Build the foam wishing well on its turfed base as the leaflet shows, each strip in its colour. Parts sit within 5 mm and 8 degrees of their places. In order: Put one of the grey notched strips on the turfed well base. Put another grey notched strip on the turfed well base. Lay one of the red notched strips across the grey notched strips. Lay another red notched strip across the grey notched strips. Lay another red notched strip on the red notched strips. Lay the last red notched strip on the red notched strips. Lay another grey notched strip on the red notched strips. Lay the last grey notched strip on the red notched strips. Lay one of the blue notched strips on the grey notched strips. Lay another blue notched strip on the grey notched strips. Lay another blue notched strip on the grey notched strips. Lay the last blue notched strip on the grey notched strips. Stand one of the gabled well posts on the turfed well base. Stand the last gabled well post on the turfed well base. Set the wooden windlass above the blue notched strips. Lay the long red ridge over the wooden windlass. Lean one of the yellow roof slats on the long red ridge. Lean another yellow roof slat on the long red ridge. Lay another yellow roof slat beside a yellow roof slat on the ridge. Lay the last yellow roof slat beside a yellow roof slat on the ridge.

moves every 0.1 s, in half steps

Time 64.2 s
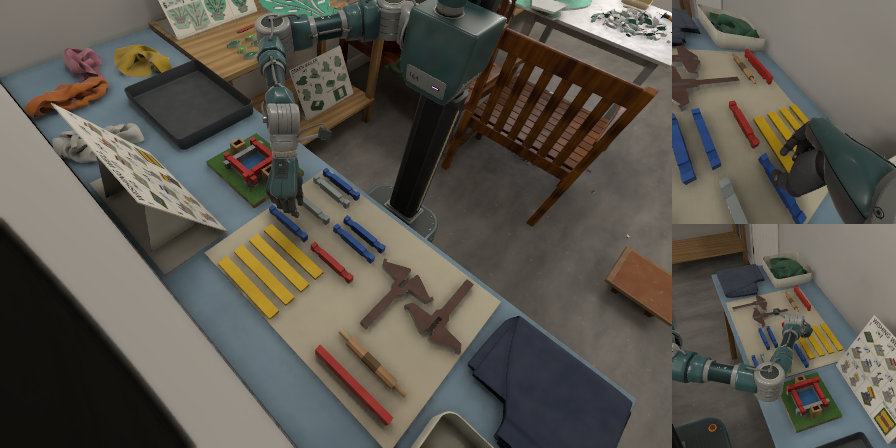C555 R490682383521598496474502404012t515528624i515566626m506543574r490540566l479539560e469628493

R574524411499558502500
R568534415499556502500
R561548425499554502500
R548556445499546502500e553534419
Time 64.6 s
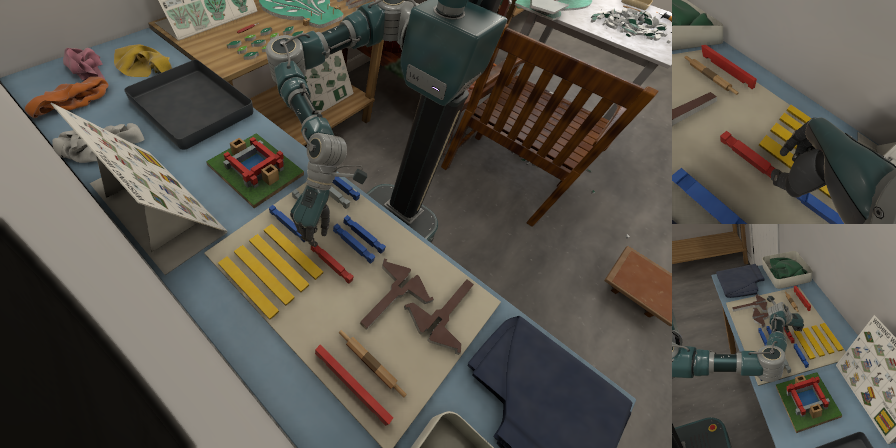C555 R503690366518598487439501421012t515528624i515566626m506543574r490540566l479539560e478633472

R527554471501532503500e539530450
R509540491501518503500e522524477
R503522499e508512493
hold
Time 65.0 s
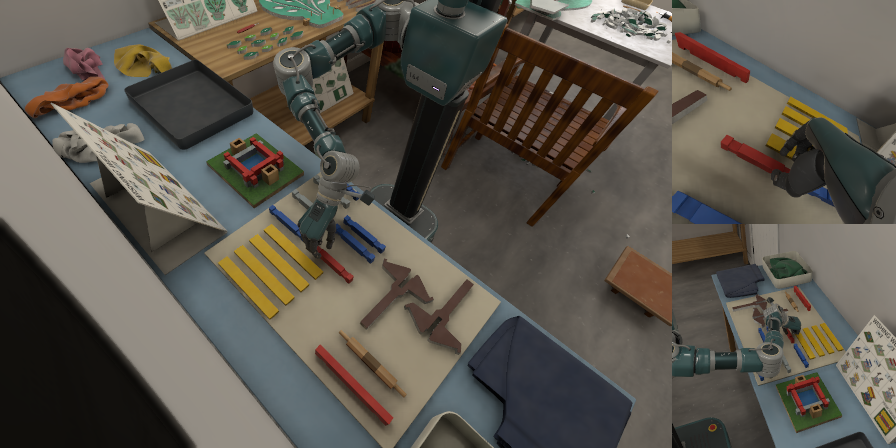C555 R505697364515598486430501429012t515528624i515566626m506543574r490540566l479539560e484637465

hold
hold
hold
R503504503
R502510505499500502500
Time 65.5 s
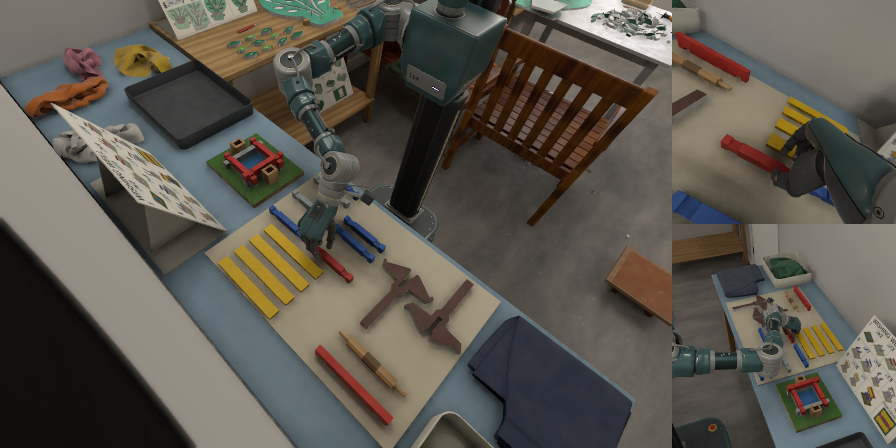C555 R505698364515598486430500429012t515528624i515566626m506543574r490540566l479539560e484637465

R500518504
R502522501
R502520501
R504514502
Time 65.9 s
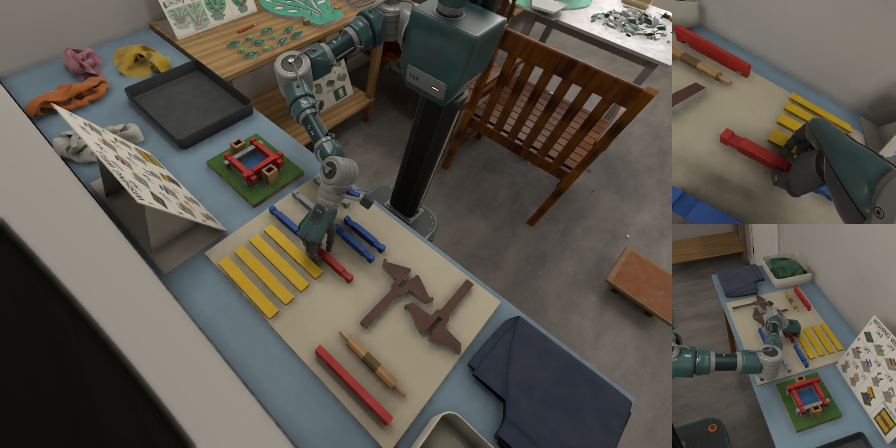C555 R505702365515598486430500428012t515528624i515566626m506543574r490540566l479539560e484639466

R502506501
hold
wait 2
Rt500505500i501494500
hold
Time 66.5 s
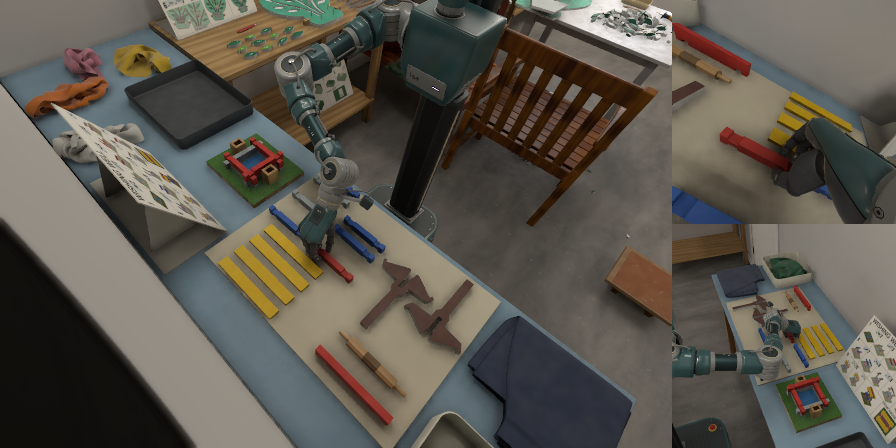C555 R505702365514598486430500428008t515530624i515563626m506543574r490540566l479539560e484640466

Rt500505500i501494500
Rt500504500i500494500
Rt500502499i500497499
Rm500500499r500500499l500500499
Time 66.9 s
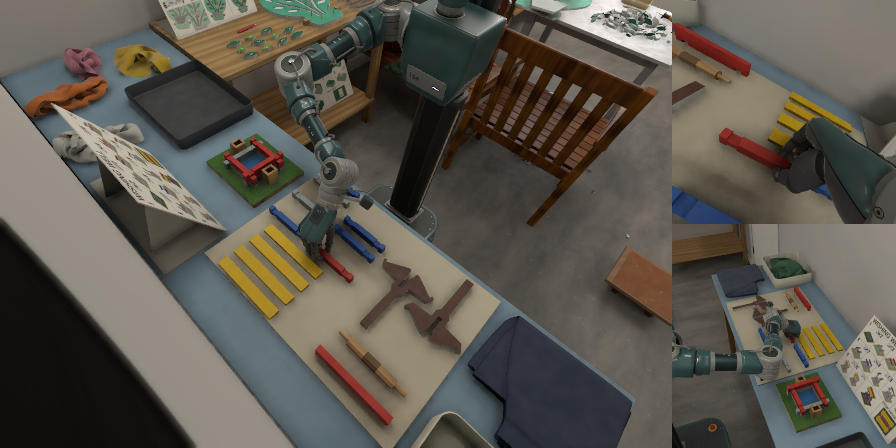C555 R505702365514598486430500428005t515532625i516560626m506543574r490540566l479539560e484640466

R501488503500498500500m500500498r500500498l500500498
R497468507500494500500
R479450526500482500500m500500498
R458446553500468500500e449460571
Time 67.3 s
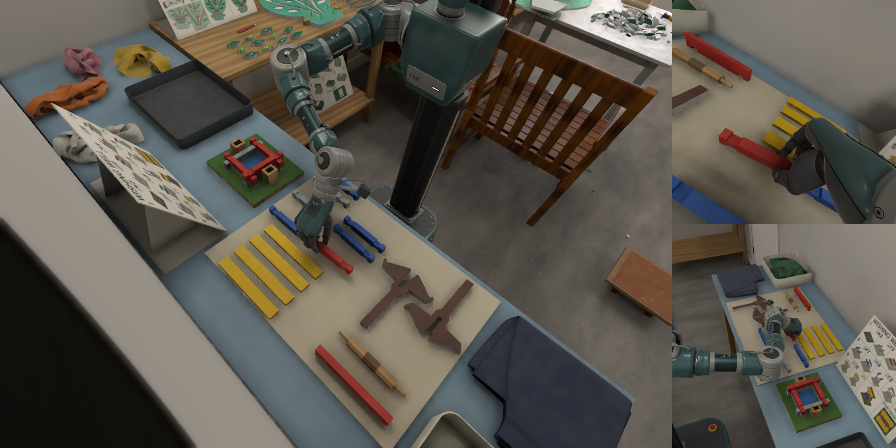C555 R502695368516598487437500422005t515532624i516560625m506544572r490540564l478539558e481637469

R436450576500456500500e440456600
R425458591500450500500e445460614
R421464595501448498500e456466614
R421468595499448497500
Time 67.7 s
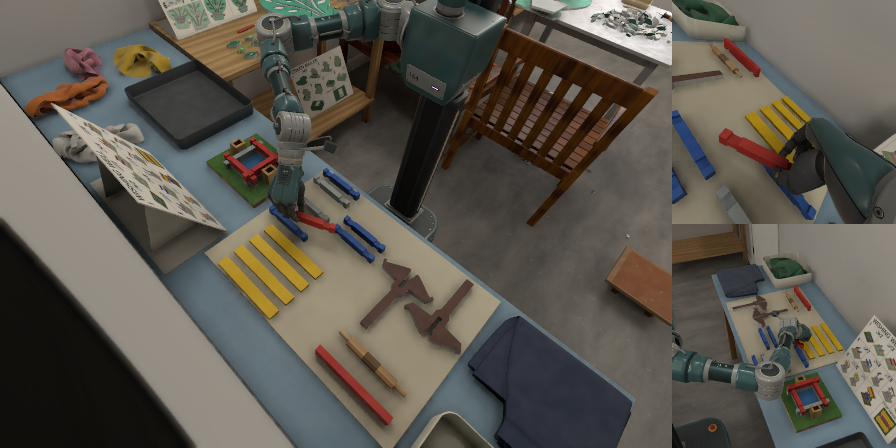C555 R486687387520598494468501405005t515532624i516560625m506544572r490540564l478539558e470628492

R421472595498448499500
R419474595500448500500
R420478597500448500500
R420480597501448498500
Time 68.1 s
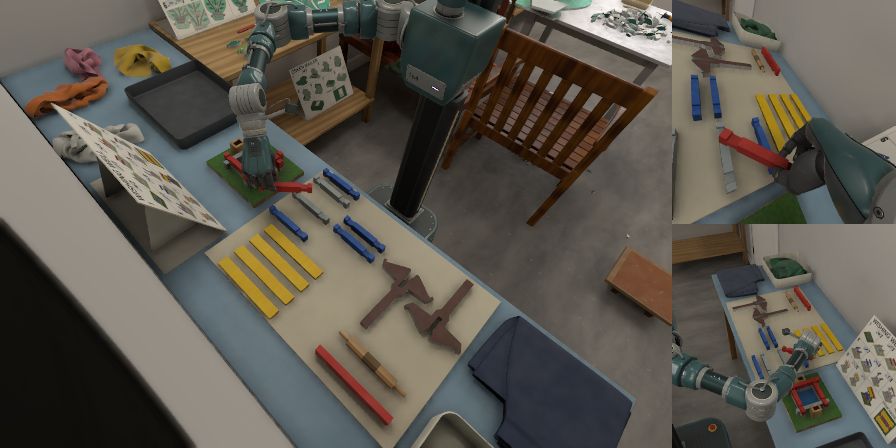C555 R468682408521598501505500400005t515532624i516560625m506544572r490540564l478539558e467628510

R419486599501446498500
R420488597501446498500e502506521
R420490597500448500500e499498506
R419494599500448500500e499498493
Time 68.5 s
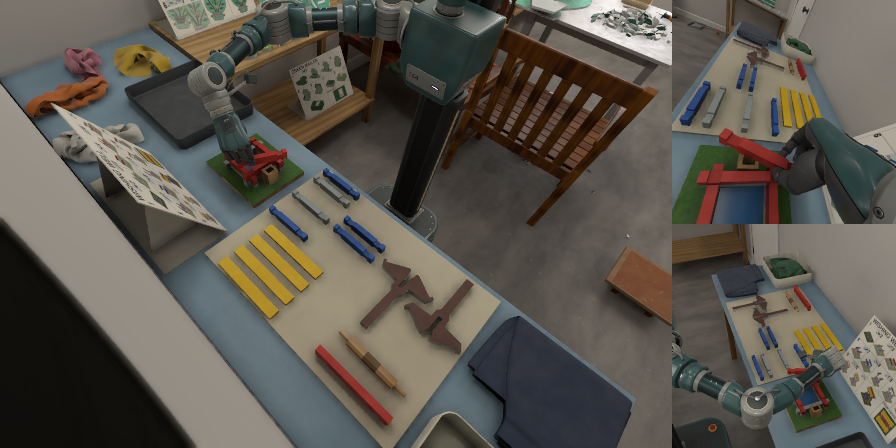C555 R451679429519598508541500409005t515532624i516560625m506544572r490540564l478539558e467630517

R422502596503448499500e500500476
R428512590503450499500e501502461
R445522571503460499500
R469532543503474499500
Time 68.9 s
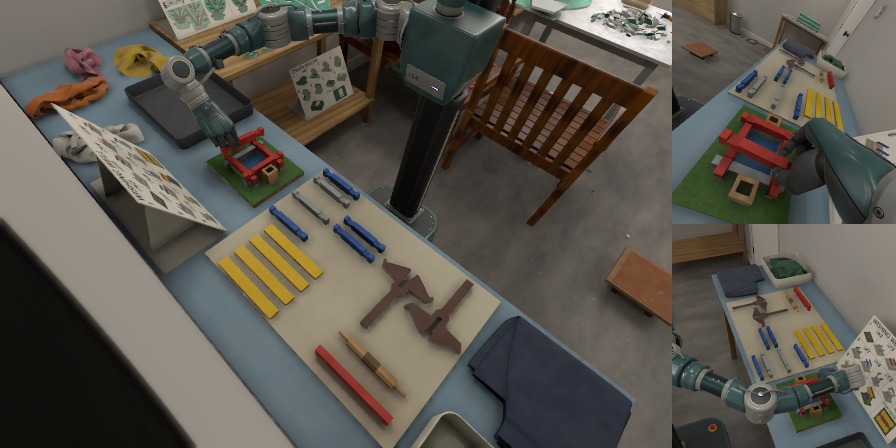C555 R437682446517597514567499426005t515532624i516560625m506544572r490540564l478539558e467630512

R489530519502486501500
R499518506
R503504503502498501500
hold
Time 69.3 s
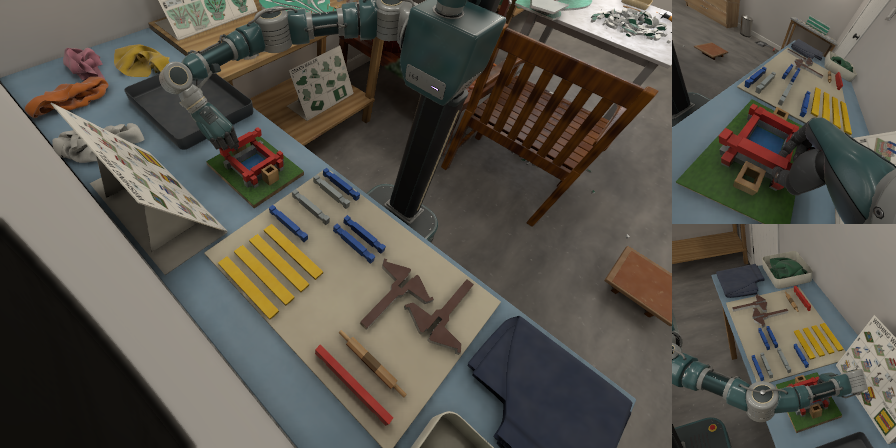C555 R436686447516597516571500429005t515532624i516560625m506544572r490540564l478539558e467632509

hold
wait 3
R504504500502500501500
R507510499502498501500
R507516499502498501500
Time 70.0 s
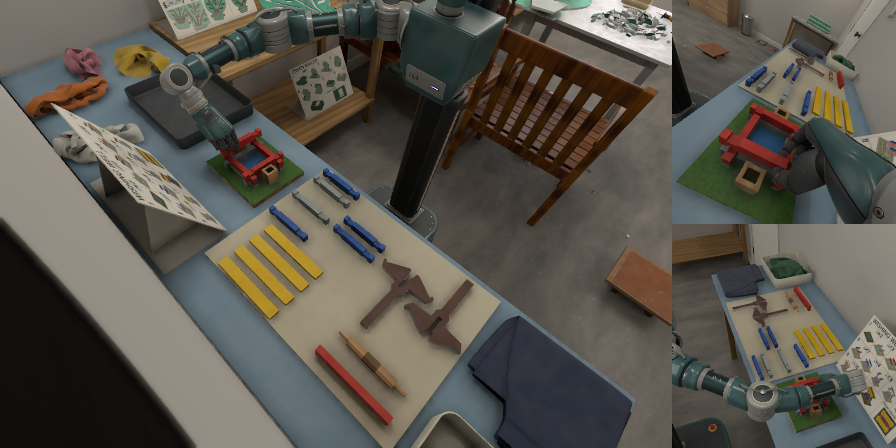C555 R436687447516597517571501430005t515532624i516560625m506544572r490540564l478539558e467632509

R504518500
R504518502
R504516502
R504512500
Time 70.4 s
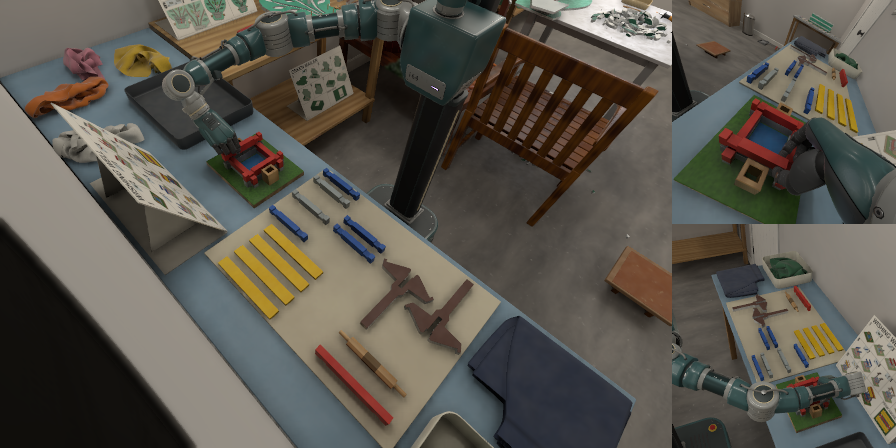C555 R436691447516597517571501430005t515532624i516560625m506544572r490540564l478539558e467634508

R503510499
R502508501
R504508502
hold
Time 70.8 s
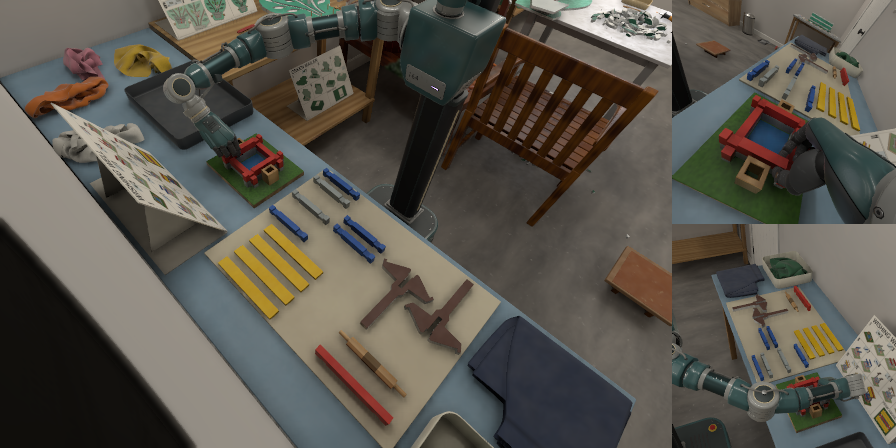C555 R436693447516597517571501430005t515532624i516560625m506544572r490540564l478539558e468635507

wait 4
Rt500501500i500499500
Rt500499500i500499500
Ri500501500
Rt500498500i500502500
Rt500498500i500503500
Rt500497500i499504500
Rt500499500i499504500m500500501r500500501l500500501
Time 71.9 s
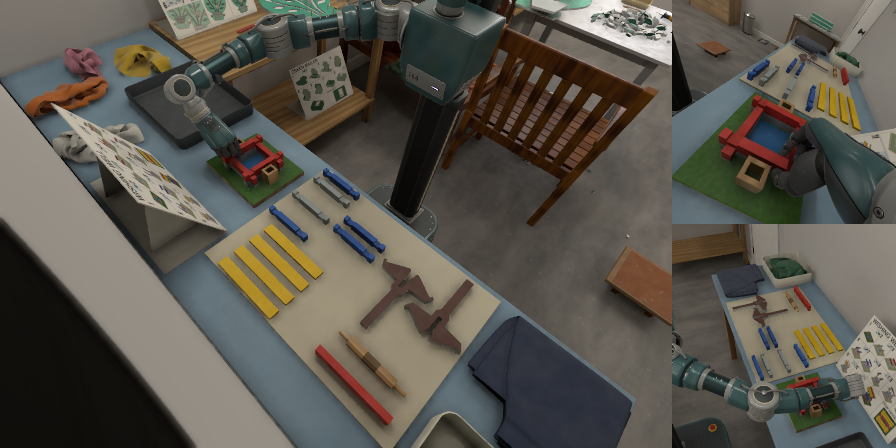C555 R436693447516597517571501430010t515528624i516563625m506543572r490540564l478539558e468635507

Rm500500502r500500502
Ri500502500l501500501
Rl501500501
R504486500499504502500t500499500m500500501
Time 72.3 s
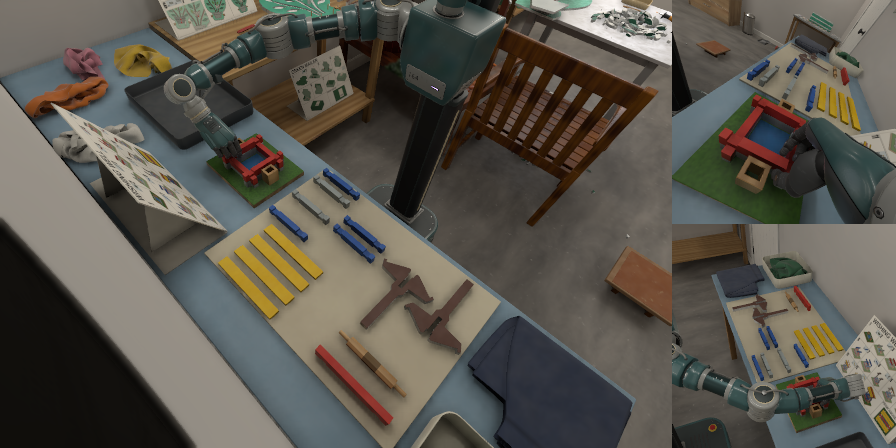C555 R436693447516597517571501430012t515528624i515565625m506544574r490540566l479539559e468635507

R510462498499510502500
R528448493500522500500e495476548
R555454486500538500500
R578466479500552500500
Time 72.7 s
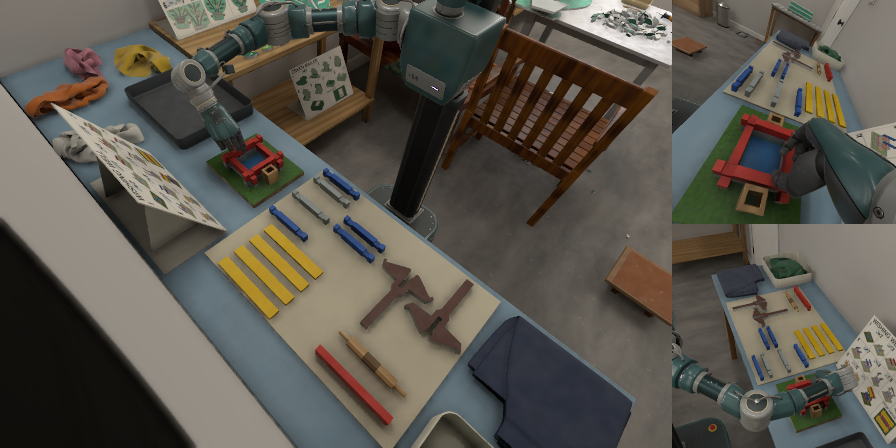C555 R444685445518597514555502417013t515527624i515566625m506544574r490540566l479539559e467631518

R591478476500558500500
R597488472500558500500
R599496471498558499500
R598500473497558501500
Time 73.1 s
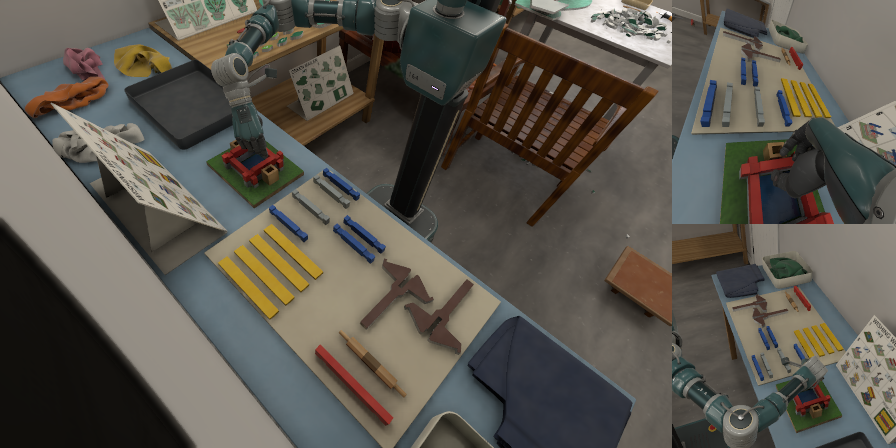C555 R463683439521598506516502401013t515527624i515566625m506544574r490540566l479539559e469629536

R596502474497558501500
R594504473498556499500
R590508473498554499500
R589512475500552500500
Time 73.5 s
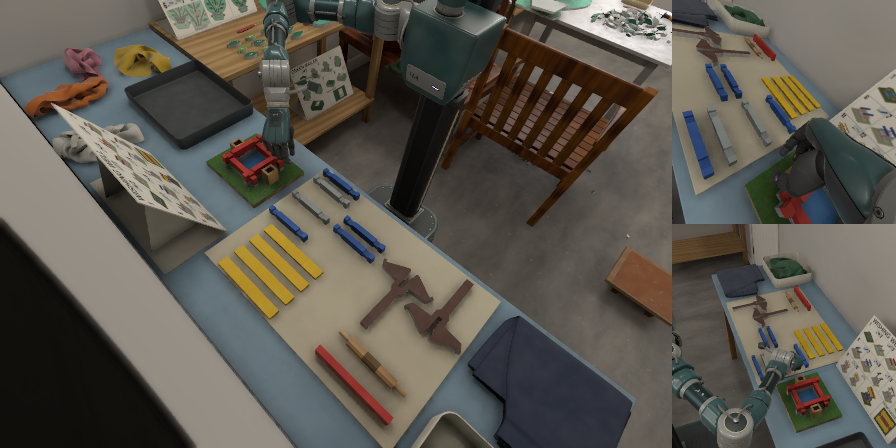C555 R482684433520598496476501403013t515527624i515566625m506544574r490540566l479539559e471628540

R591518476500554500500e496542470
R591522474500556500500e495560449
R585530473498558499500
R573536474497554501500
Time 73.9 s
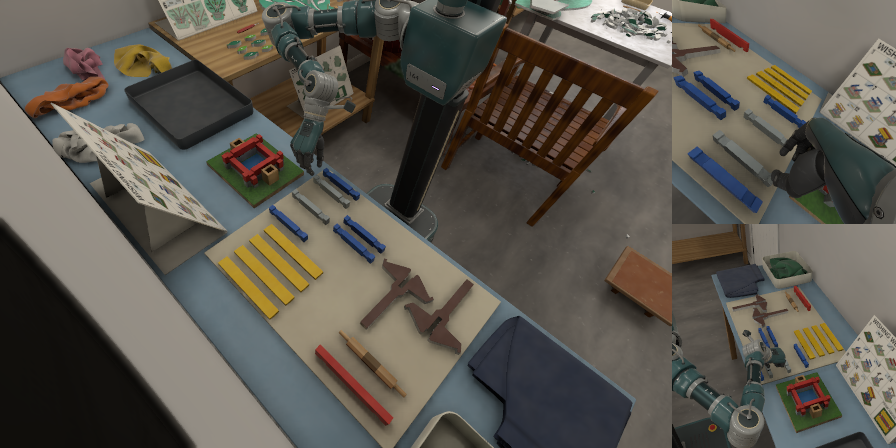C555 R500690427517598488440501420013t515527624i515566625m506544574r490540566l479539559e470638530

R550542483499540502500
R526540492499524502500
R509526500500512500500
hold
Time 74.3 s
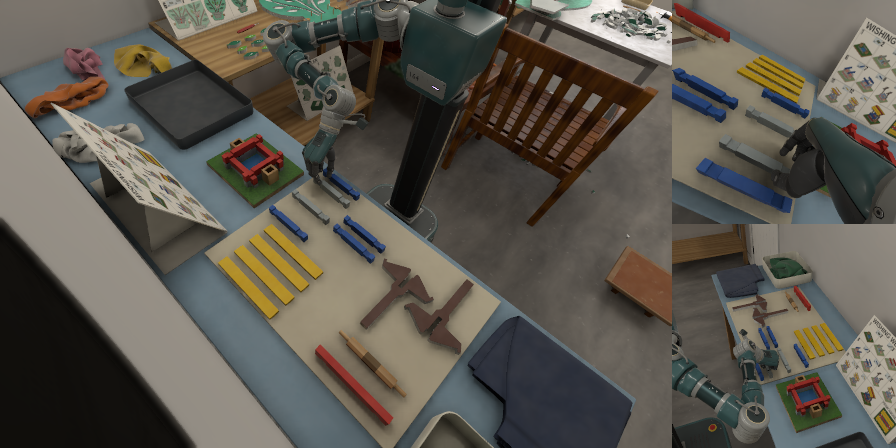C555 R505696426515598485428500430013t515527624i515566625m506544574r490540566l479539559e471647521

hold
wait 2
R503506497
R505516498
R504522500501500503500
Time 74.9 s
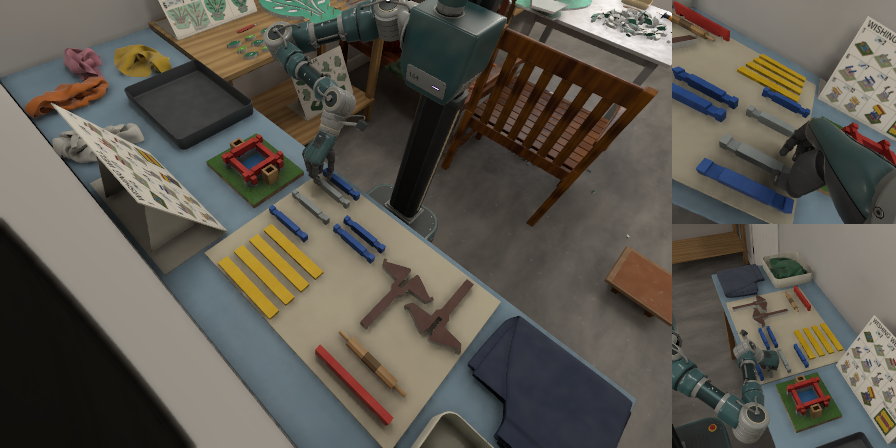C555 R505698425515598485428500430013t515527624i515566625m506544574r490540566l479539559e471648520

R502524501
R502520501
R502516501
hold
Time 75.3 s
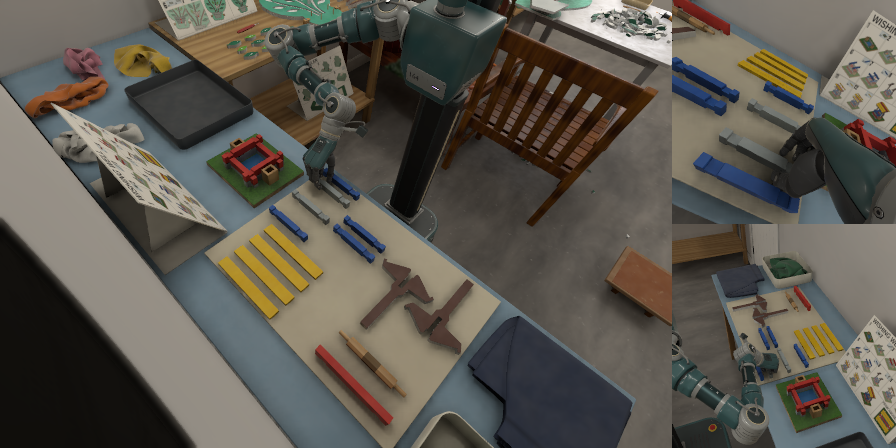C555 R505702426514598486428500430013t515527624i515566625m506544574r490540566l479539559e472650521

R503502499
hold
hold
Rt501503500i500497500
Rt500505500i500495500
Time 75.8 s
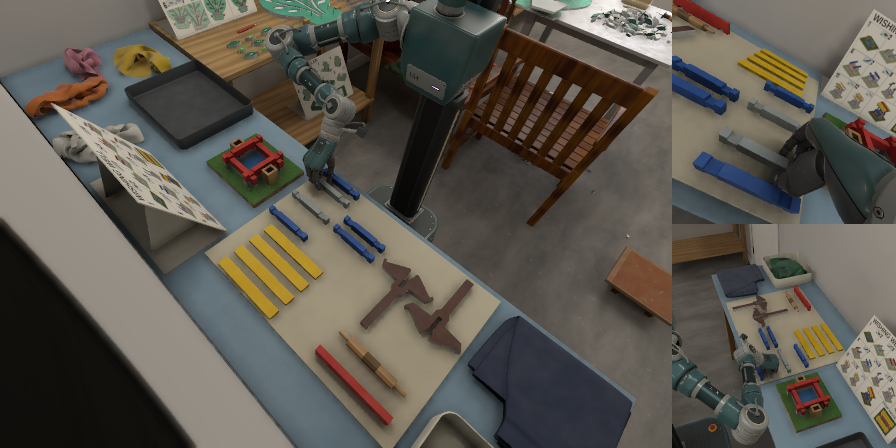C555 R505703426514598486428500430010t515529624i515564626m506544574r490540566l479539559e472650520

Ri500495500
Rt500504500i500495500
Rt500504500i501495500
Rt500501499i500497499
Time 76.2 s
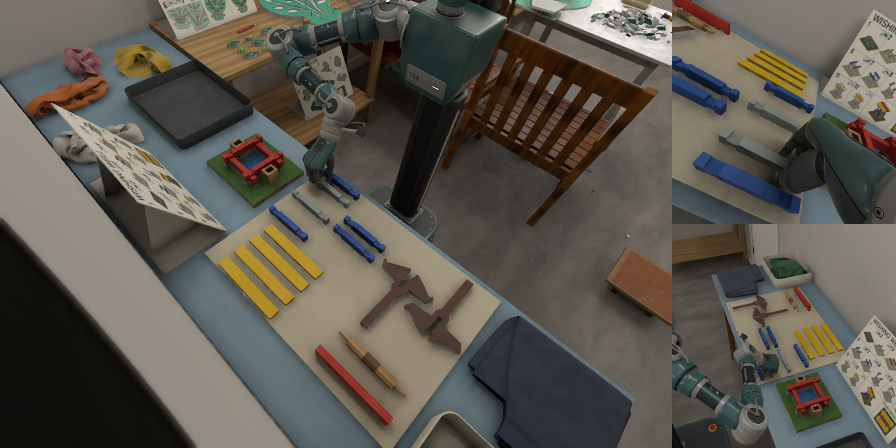C555 R505703425514598486428500430005t515532625i516560626m506544574r490540566l479539559e472650520

R502494501t500501499m500500499r500500499l500500499
R497474501m500500498r500500498
R485452504i500499500l500501498
R452440513m500500498e487448538
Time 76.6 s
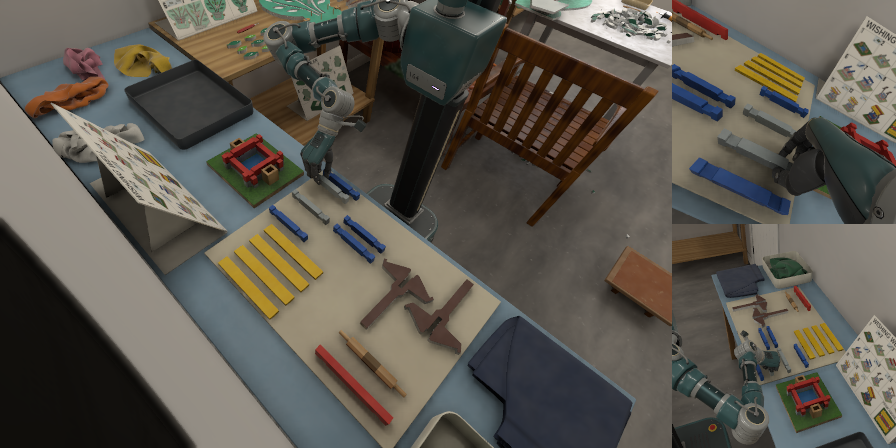C555 R502696426514598486428500430006t515531624i516560626m506544572r490540564l478539558e471648521

R416436520e489436566
R392440525498500499500t500503500i500498499e498436581
R382448527t501503500
R376456529
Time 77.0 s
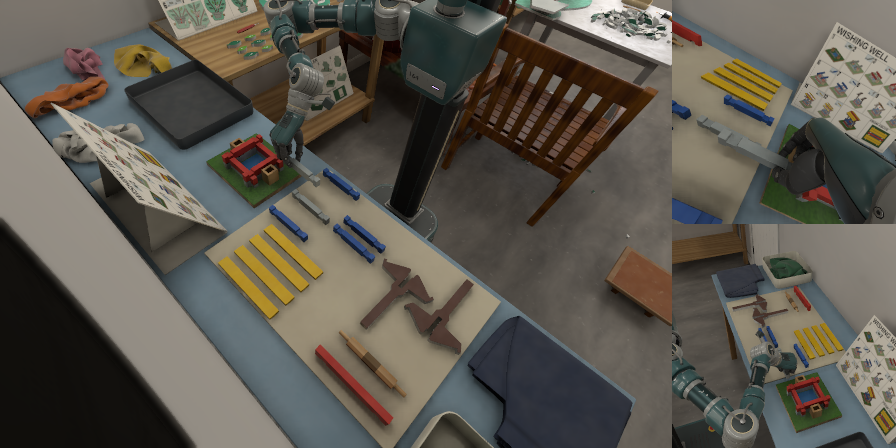C555 R478684432514598485428500430005t515532624i516560625m507544572r490540564l478540557e470635536

R372462529
R370470528498500499500
R372478529
R374490530
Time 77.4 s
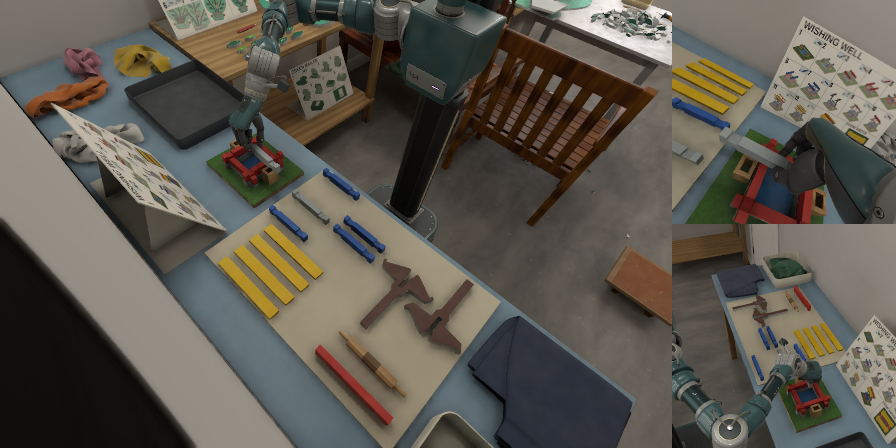C555 R451679438516598484428500430005t515532624i516560625m507544572r490540564l478540557e472630545

R386504527
R423524519
R463536509499498502500
R490528502
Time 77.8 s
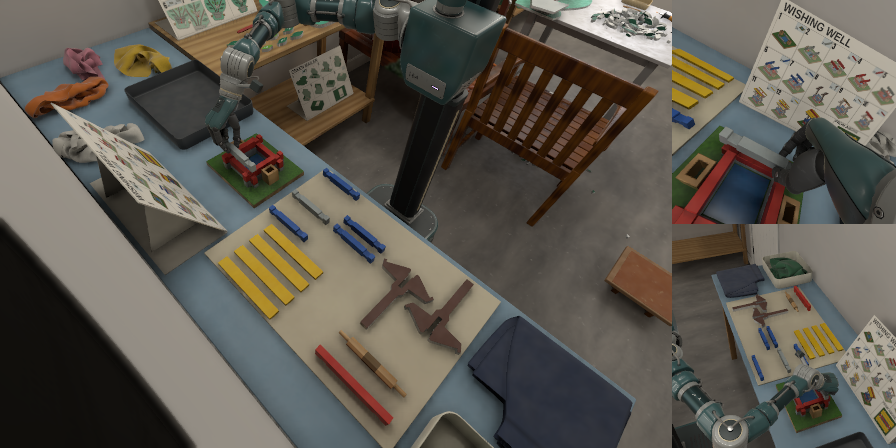C555 R436684441516598484429500429005t515532624i516560625m507544572r490540564l478540557e473631545

hold
hold
hold
hold
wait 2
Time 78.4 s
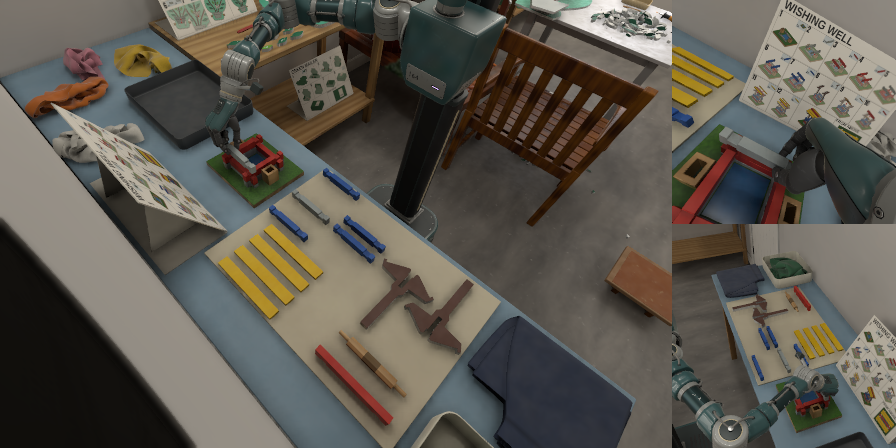C555 R436685441515598484429500430005t515532624i516560625m507544572r490540564l478540557e473631545

R501500498503498499500e496492494
R499504497503496497500e494492489
R500506496503498497500e496500489
R503510499
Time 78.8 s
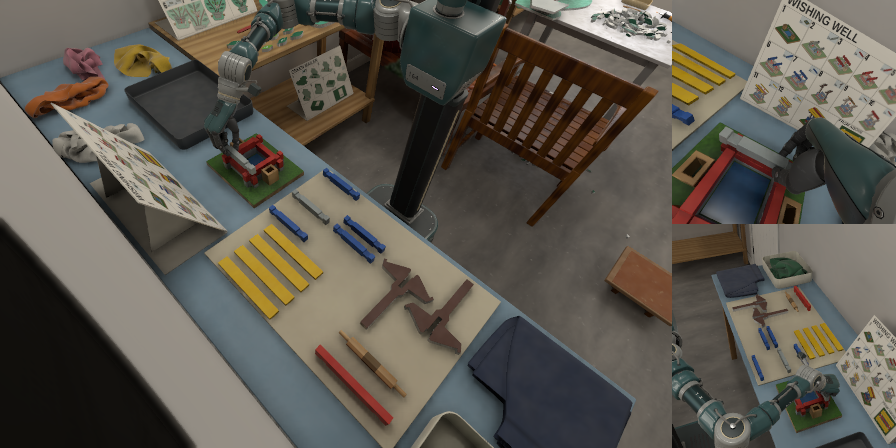C555 R436686441517598487430503428005t515532624i516560625m507544572r490540564l478540557e472630543

R503512499
R502512501
R503512499
R503512499t499502499
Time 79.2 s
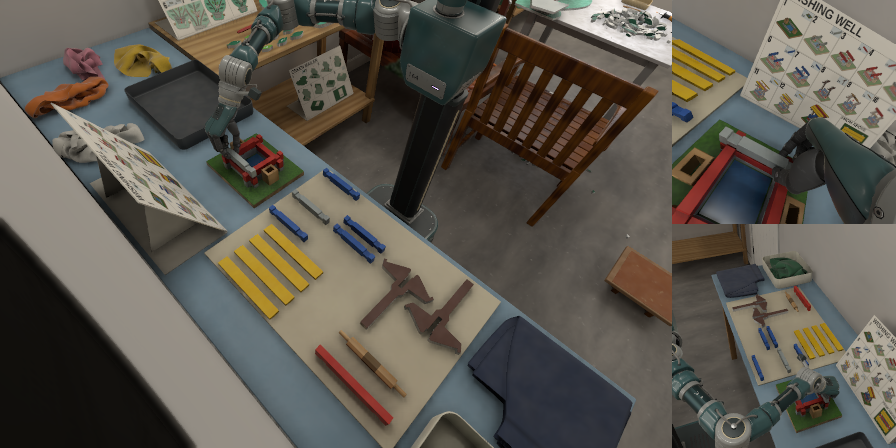C555 R436689441517598487430503429005t515532624i516560625m507544572r490540564l478540557e472631543

R503510499
R504508502
hold
hold
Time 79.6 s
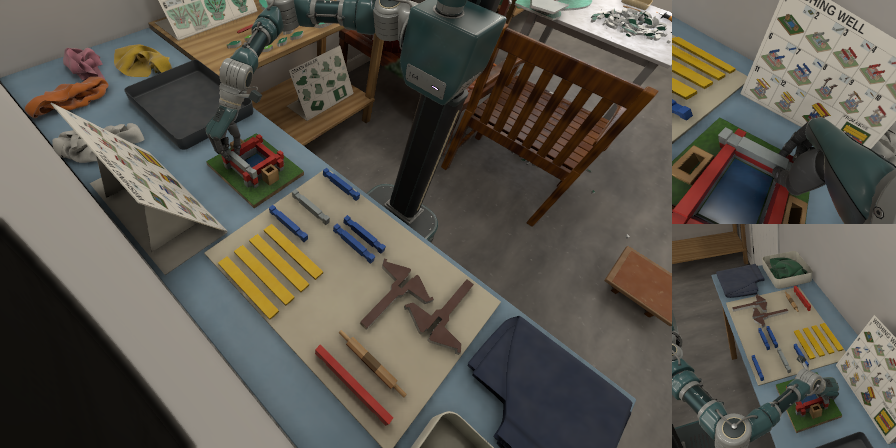C555 R436691441517598487430503429005t514532624i516560625m507544572r490540564l478540557e472632542

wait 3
Rt500501500i500499500
Rt500501500i500499500
Rt500499500i500501500
Rt500498500i500502500
Rt500497500i500503500
Rt500497500i499503500
Ri499504500m500500501r500500501l500500501
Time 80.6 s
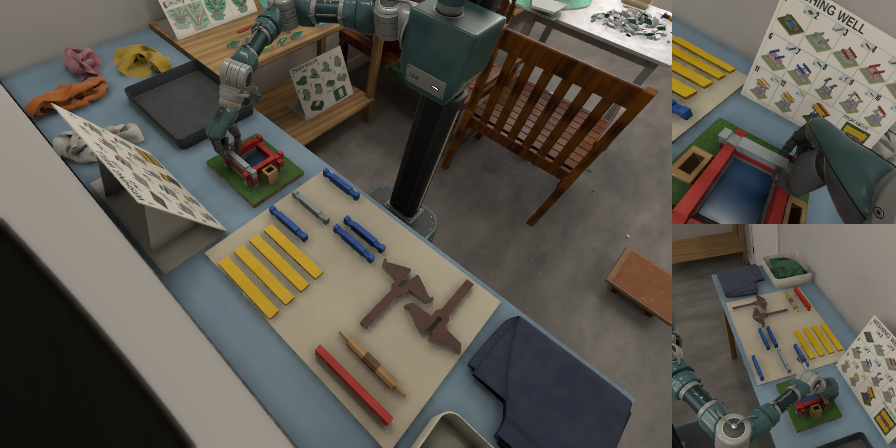C555 R436690441517598487430503429011t514528624i515563626m507544572r490540564l478540557e472632543

Rm500500502r500500502
Ri500502500l500500501
Rt501500500l500500501
R505486498m500500501
R508464497
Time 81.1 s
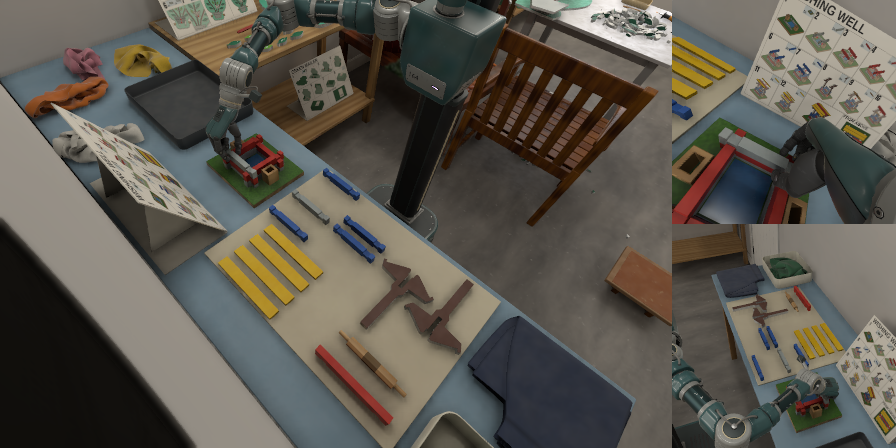C555 R436690441517598487430503429012t515528624i515565626m507544574r490540566l478540559e472632543

R529452485l501499501
R562458467
R592476450
R604494442499500502500
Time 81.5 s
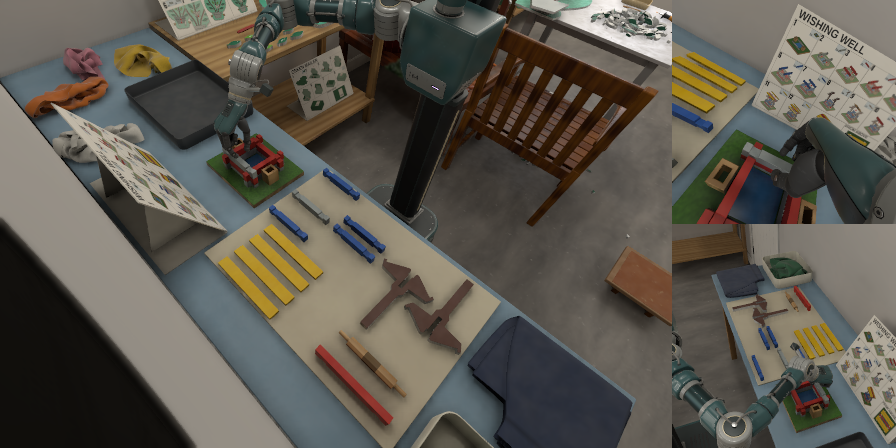C555 R447682435517598487430502429012t515528624i515566626m507544574r490540566l479539560e471631540

R609508440
R609516440e488516444
R606520441
R605524440499502502500
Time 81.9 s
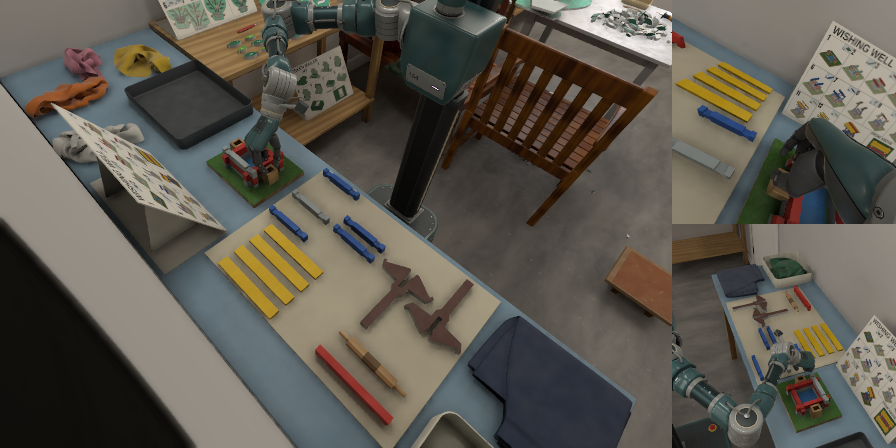C555 R469685422516598486430501429012t515528624i515566626m507544574r490540566l479539560e469635529

R600534445
R593538451
R572540463
R543540478e506524468
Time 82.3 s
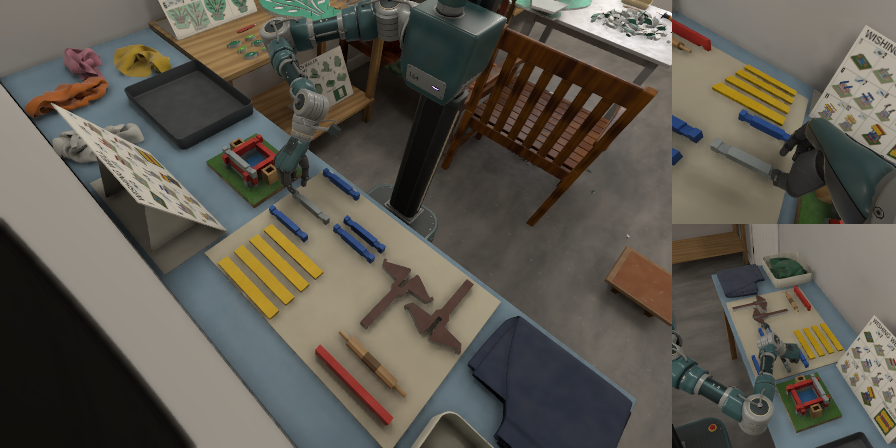C555 R488692411515598486429501429012t515528624i515566626m507544574r490540566l479539560e469643514

R518530491e503512488
R505514498
hold
hold
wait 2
